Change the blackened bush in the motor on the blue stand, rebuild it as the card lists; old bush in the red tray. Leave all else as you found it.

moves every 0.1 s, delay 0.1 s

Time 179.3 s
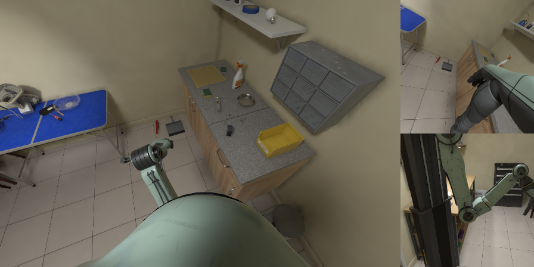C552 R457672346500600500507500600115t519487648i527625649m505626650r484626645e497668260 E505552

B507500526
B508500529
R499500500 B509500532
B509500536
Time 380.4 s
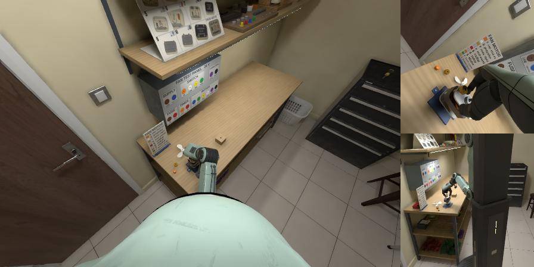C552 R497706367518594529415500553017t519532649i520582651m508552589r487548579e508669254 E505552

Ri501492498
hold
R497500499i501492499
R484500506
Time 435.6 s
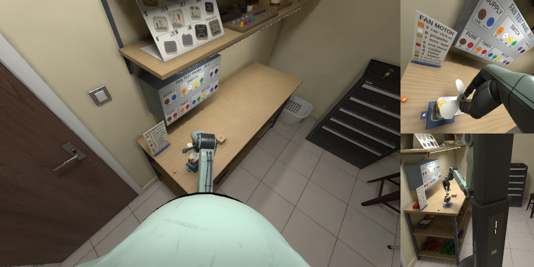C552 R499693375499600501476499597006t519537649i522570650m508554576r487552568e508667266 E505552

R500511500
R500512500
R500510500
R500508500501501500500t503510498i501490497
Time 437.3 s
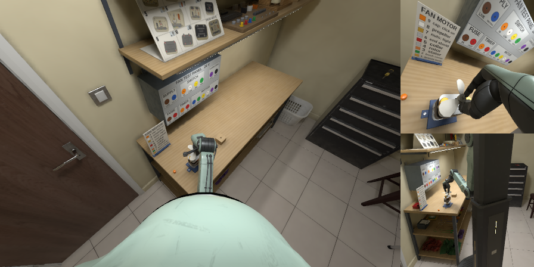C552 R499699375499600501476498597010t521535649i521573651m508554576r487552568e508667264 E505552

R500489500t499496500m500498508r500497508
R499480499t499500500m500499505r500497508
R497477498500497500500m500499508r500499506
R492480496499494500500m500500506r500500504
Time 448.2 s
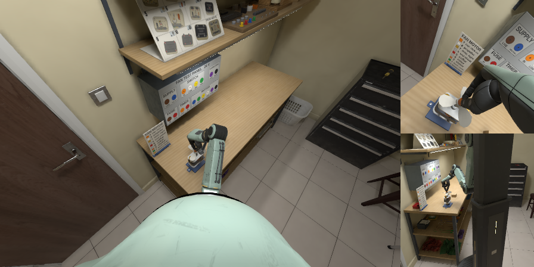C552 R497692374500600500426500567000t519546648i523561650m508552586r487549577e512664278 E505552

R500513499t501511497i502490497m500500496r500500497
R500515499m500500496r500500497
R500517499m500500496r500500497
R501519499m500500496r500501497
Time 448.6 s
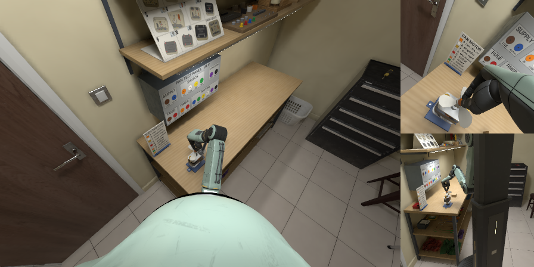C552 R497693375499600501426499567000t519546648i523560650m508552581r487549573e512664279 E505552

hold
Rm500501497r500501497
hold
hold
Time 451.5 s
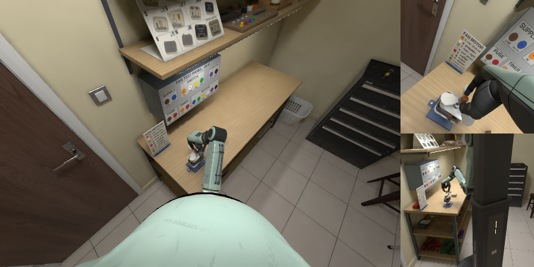C552 R497696374500600500426500567008t520537648i521575650m508552589r487548580e511664277 E505552

Rt500503500i501495500
Rt500499500i500499500
Rt500504499i501495499m500500499r500500499
Rt501510497i502491497m500500496r500500496
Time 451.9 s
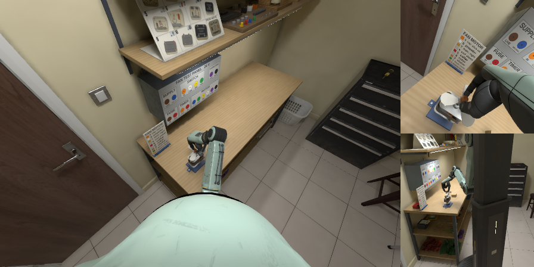C552 R497696374500600500426500567006t520537649i521573650m508552589r487549579e511664277 E505552

Rt501513496i502488496
R500499500m500500496r500500496
R500497500t501512497i501488496m500500496r500500497
Rm500500496r500500497
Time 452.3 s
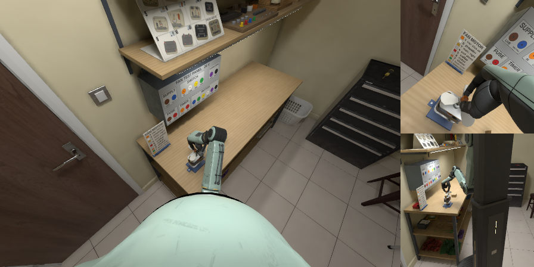C552 R497695374500600500426500567004t520539648i521572650m508553584r487549574e512664277 E505552

R500497500m500500496r500501497
hold
R500499500m500500496r500501497
hold
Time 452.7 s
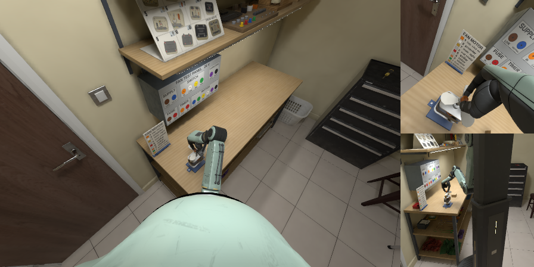C552 R497695374500600500426500567004t520539648i521572650m508553580r487550571e512664277 E505552

R500500500t501506498i501494498m500500499r500500499
R500501500t500499500i500499500m500500502r500500502
R500502500i500501500
hold
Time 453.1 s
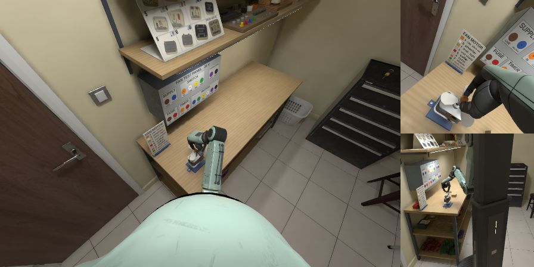C552 R497696374500600500426500567006t520537648i521573650m508553580r487550571e512664277 E505552

R500500499t500499500i500501500m500500501
hold
Rt500495500i499505500m500500501
Rt500492500i499509500m500499504r500499504
R500495500t500489500i499511500m500498505r500499506
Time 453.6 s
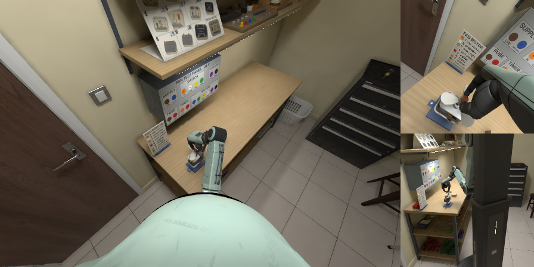C552 R497696374500600500426500567011t520534648i521576650m508553581r487550572e511664277 E505552

R500485500t500489500i499512500m500498505r500499506
R501473499t500489500i499511500m500500503
R504464496t500489500i500511500m500501502r500500502
R512465489t500488500i500511500m499502503
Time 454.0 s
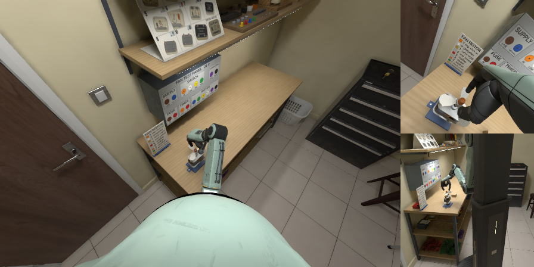C552 R498687373500600500426500567031t519521648i519591650m508551587r487548579e512663279 E505552

R524473479t500488500i500511500
R531483472t500491500i500509500m500501502
R532491470
R528495474
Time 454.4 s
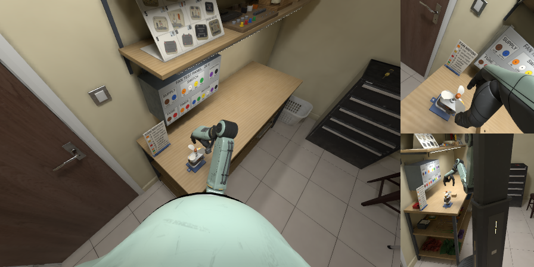C552 R508676364500600501426499567052t520508649i520604650m508553589r487549579e516664276 E505552

R519496482
R511497490
hold
hold
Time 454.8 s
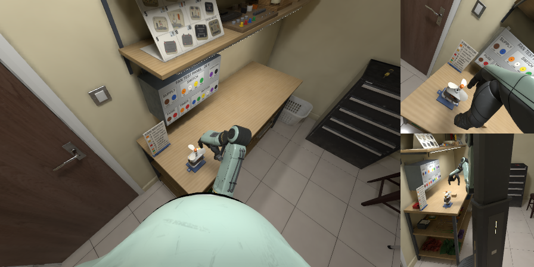C552 R516674357500600500426499567053t520507649i520605650m508553589r487549579e517665274 E505552

hold
hold
hold
hold
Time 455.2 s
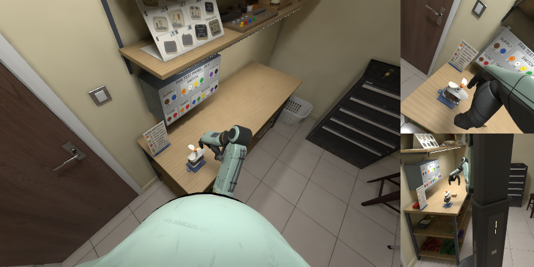C552 R516675357500600500426500567053t520507649i520605650m508553589r487549579e517665274 E505552

hold
hold
hold
hold
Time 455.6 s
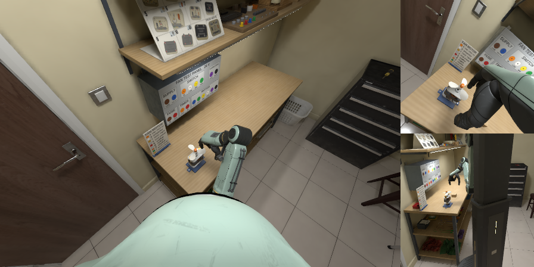C552 R516675357500600500426500567053t520507649i520605650m508553589r487549579e517665274 E505552

hold
hold
hold
hold
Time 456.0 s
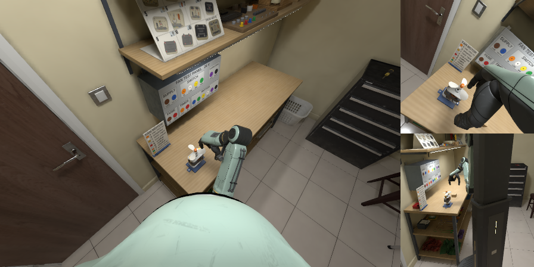C552 R516675357500600500426500567053t520507649i520605650m508553589r487549579e517665274 E505552

done
